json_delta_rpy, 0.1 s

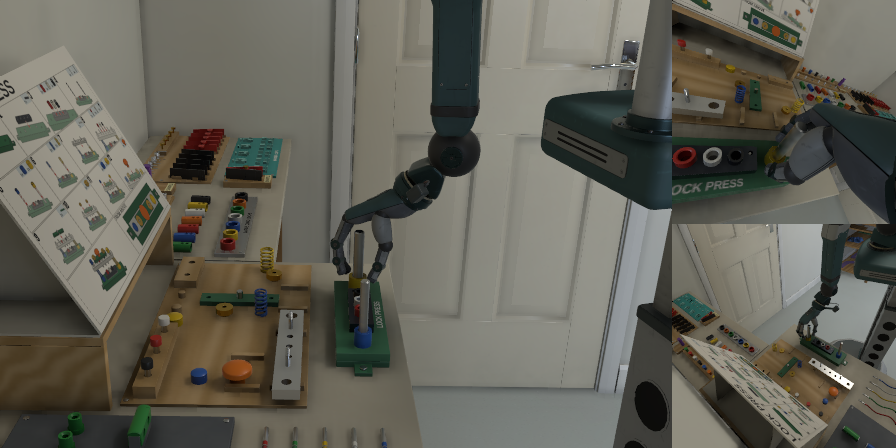R 260 407 48, -17 19 -97, 75 66 0, 35, tips 15 22 125, 24 71 125, 7 72 125. Base. Camera -768 759 558, 89 -27 -37, -28 -96 3

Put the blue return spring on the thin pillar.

{"arm": {"position": {"x": -1.0, "y": 3.1, "z": 20.9}, "rotation": {"roll": 0.0, "pitch": 0.0, "yaw": 0.5}}}
